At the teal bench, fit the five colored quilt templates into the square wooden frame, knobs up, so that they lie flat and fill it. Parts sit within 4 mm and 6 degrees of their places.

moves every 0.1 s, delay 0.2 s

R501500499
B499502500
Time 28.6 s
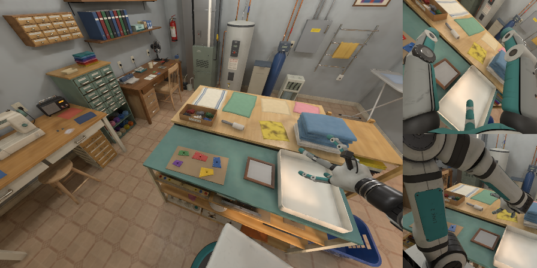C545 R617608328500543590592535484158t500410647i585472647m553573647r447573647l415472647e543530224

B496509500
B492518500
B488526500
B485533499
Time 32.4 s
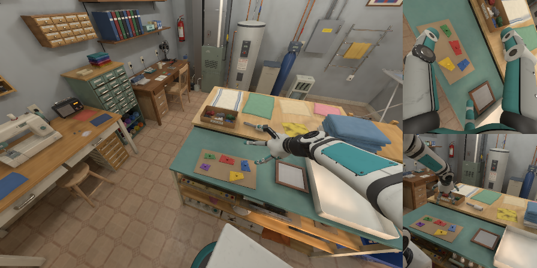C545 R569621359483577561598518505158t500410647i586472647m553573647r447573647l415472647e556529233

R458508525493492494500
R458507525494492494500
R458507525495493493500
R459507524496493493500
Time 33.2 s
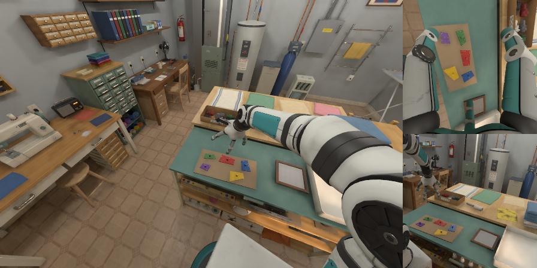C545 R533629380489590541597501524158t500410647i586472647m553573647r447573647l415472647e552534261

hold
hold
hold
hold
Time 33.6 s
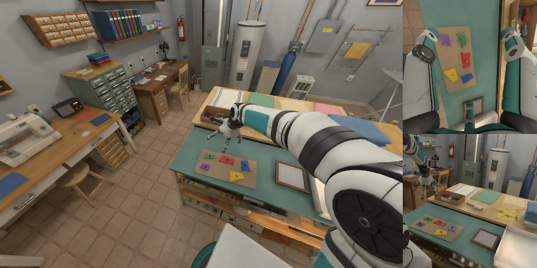C545 R531629381489590541597500525158t500410647i586472647m553573647r447573647l415472647e552534261

R501499498
R501498497
hold
hold
hold
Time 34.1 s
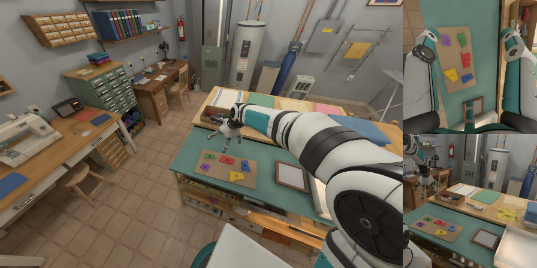C545 R531629381489590541597500525158t500410647i586472647m553573647r447573647l415472647e552534261

R501500498
R501504498e500506501
R501509498e500512501
R500514499e500517501
R500519499e499520502
R500524498e499522503
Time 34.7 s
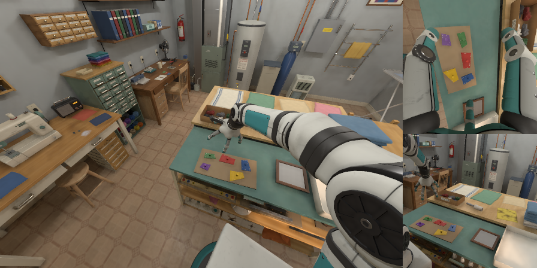C545 R531629381489590541597500525158t500410647i586472647m553573647r447573647l415472647e552535261

R501524498e499522503
R501522498e500521502
R501520499500500500500e500521502
R500520499e500521502
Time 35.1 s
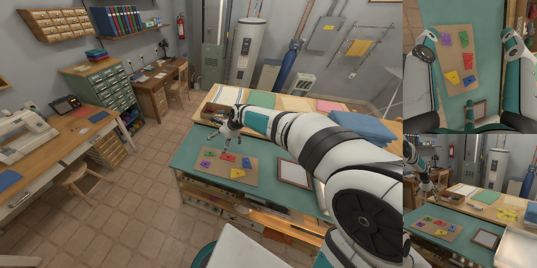C545 R531631381489591541597500525158t500410647i586472647m553573647r447573647l415472647e552535261

R500518498e500521501
R500518498e500521500
R501519498e500521501
R501520499e500521502
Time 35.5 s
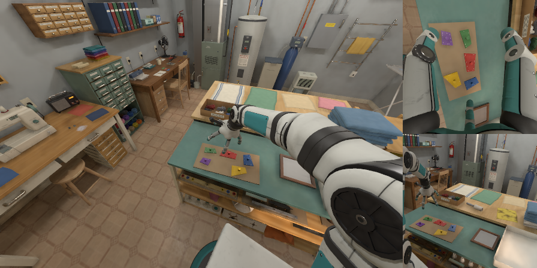C545 R531631381489591541597500525158t500410647i586472647m553573647r447573647l415472647e552535261

R500519499e500521501
R500520499e500521501
R500519498e500521501
R501518498e500521500
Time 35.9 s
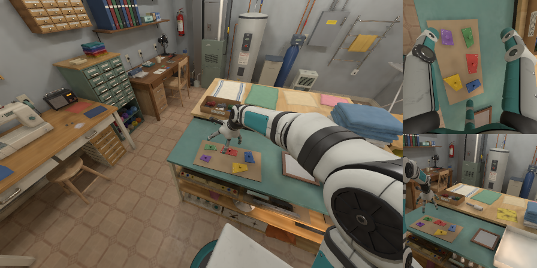C545 R531631381489591541597500525158t500410647i586472647m553573647r447573647l415472647e552535262

R501519498e500521501
R501519499e500521501
R500519499e500521501
R500518498e500521500
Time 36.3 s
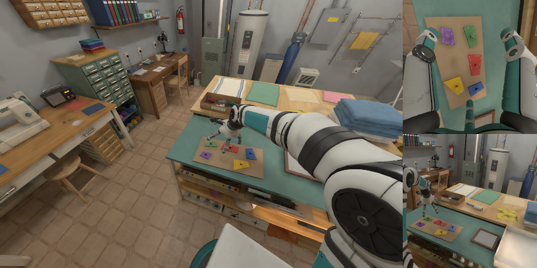C545 R531631381489591541597500525158t500410647i586472647m553573647r447573647l415472647e552535262

R500515498e500520499
R500510499e500517499
R501505499
hold
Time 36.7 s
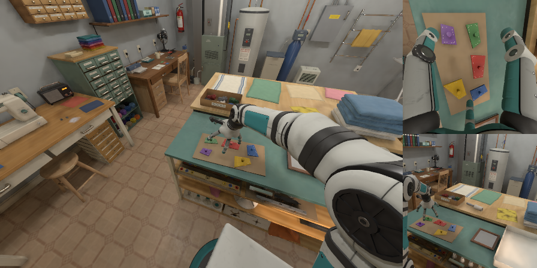C545 R531629381489591541597500525158t500410647i586472647m553573647r447573647l415472647e552535261

hold
hold
hold
R505502496t500502500i498501500m499498500r501498500l502501500
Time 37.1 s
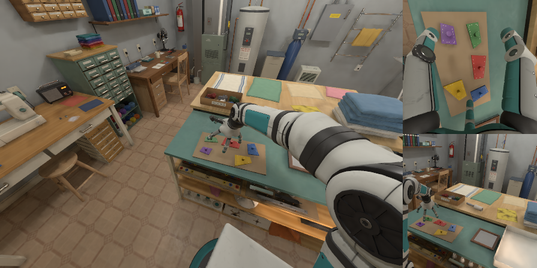C545 R531629381489591541597500525158t500410647i586472647m553573647r447573647l415472647e552534261

R510505494500501500500t500505500i495502500m497496500r503496500l505502500
R513506493t500508500i492503500m495493500r505493500l508503500
R513507493500501500500t500510500i491503500m494492500r506492500l509503500
R513507493500502500500t500510500i490503500m494492500r506492500l510503500
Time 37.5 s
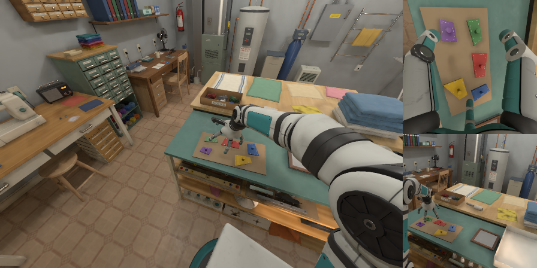C545 R535631379490591541597500524153t500415647i580474647m550568647r450568647l420474647e553534260

R513507493t500507500i490503500m494492500r506492500l510503500
R513507493500501500500t500506500i490503500m494491500r506491500l510503500
R513507493499501500500t500505500i490503500m494491500r506491500l510503500
R513507493499502500500t500506500i490503500m494491500r506491500l510503500
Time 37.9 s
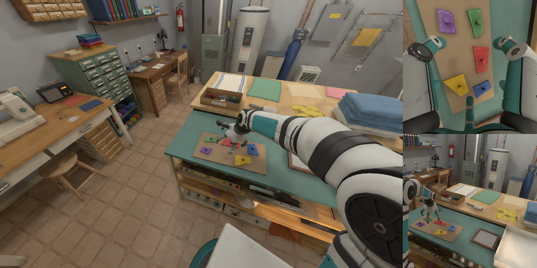C545 R540635377490591541597500522128t500426647i568478647m542558647r458558647l432478647e554533259

R513508493t500507500i490503500m493491500r507491500l510503500
R512508493500502500500t500508500i489503500m493491500r507491500l511503500
R512508494t500508500i489504500m493491500r507491500l511504500
R512508494500502499500t500509500i489504500m493491500r507491500l511504500
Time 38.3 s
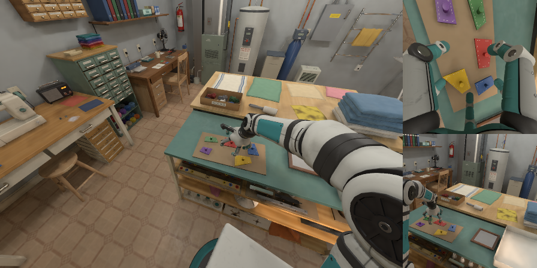C545 R546638374491591540598501520105t500435647i556482647m534547647r466547647l444482647e555533259

R512508494t500509500i489504500m493491500r507491500l511504500
R512508493500501500500t500509500i489504500m493491500r507491500l511504500
R512509493500502500500t500509500i489504500m493490500r507490500l511504500
R512509494500502500500t500510500i489503500m493490500r507490500l511503500
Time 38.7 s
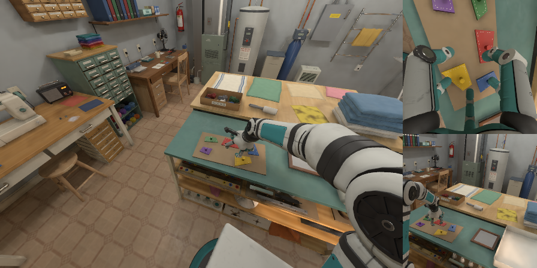C545 R551643372493591540598500518080t500446647i543486647m526536647r474536647l457486647e556533259

R511510494499502500500t500510500i489503500m493490500r507490500l511503500
R511510494499502500500t500511499i494502499m496495499r504495499l506502499
R511510494500502500500t500511499i494502499m497495499r503495499l506502499
R510510494500502500500t500511500
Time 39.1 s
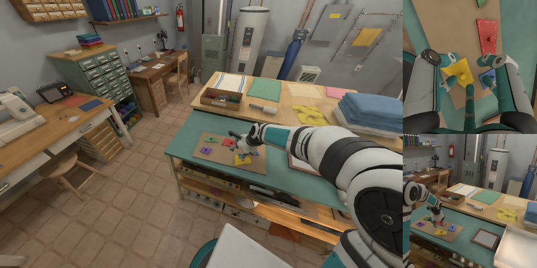C545 R556647370494592540599500515054t500458647i531490647m518526647r482526647l469490647e557534260

R510511494500502500500t500501500i497501499m498497499r502497499l503501499
R509511495500502500500t500508496i486505494m491488494r509488494l514505494
R508512496500502500500t500502500i499500500m500500501r500500501l500500501
R506513496500503499500t500503501m502503502r498503502
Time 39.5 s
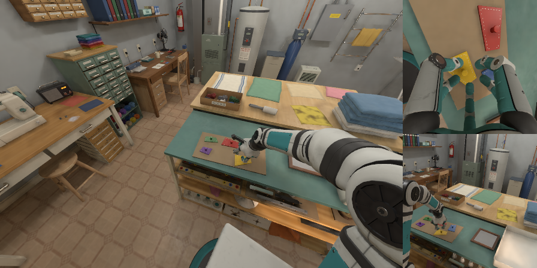C545 R560652368495592540599501512040t500467646i525492645m515520645r485520645l475492645e558534261

R505512496500503499500t500500502i506498503l494498503
R503507497t500503499i497501499m498497498r502497498l504501498
Rt500502500i502500501m501501500r499501500l499500500
hold
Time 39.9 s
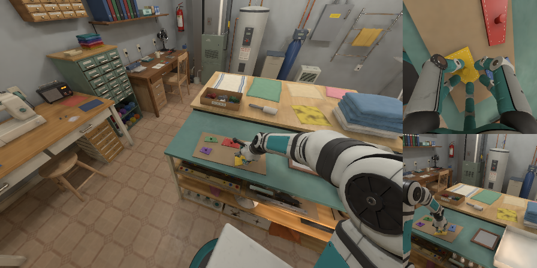C545 R562658367497592540600500508040t500470646i525492646m516522646r484522646l474492646e559535264

Ri503499501m502503501r498503501l497499501
R500499499i499500501m500500501r500500501l501500501
R500501499t500504500i495501500m497497500r503497500l504501500
R500504499t500505500r503496500l505501500
R500507499t500505500i494502500m497496500r503496500l505502500
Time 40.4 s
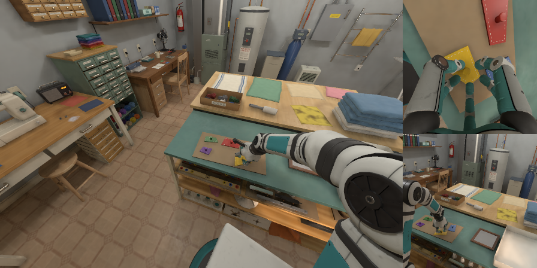C545 R562658367497592540600500508040t500472646i526492647m517523647r483523647l474492647e559535264

R500509498t500505500i495502500m497496500r503496500l505502500
R500510498t500505500i495502500m497496500r503496500l505502500
R500509499t500505500i494502500m497496500r503496500l505502500
R500507499t500505500i495502500m497496500r503496500l505502500
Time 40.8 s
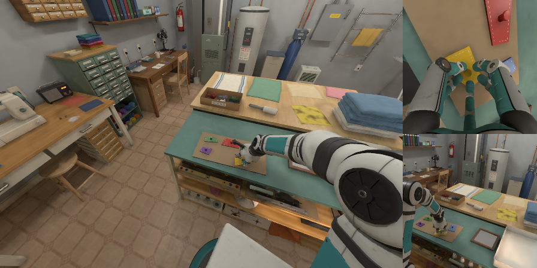C545 R562662367497592540600500508026t500479647i519494647m512517647r488517647l481494647e559536267

R500504499t500505500i494502500m497496500r503496500l505502500
Rt500505500i494502500m497495500r503495500l506501500
R501500498t500505500i496501500m497495500r503495500l501500500
Rt500501500i496501498m499498499r502498499l503501499
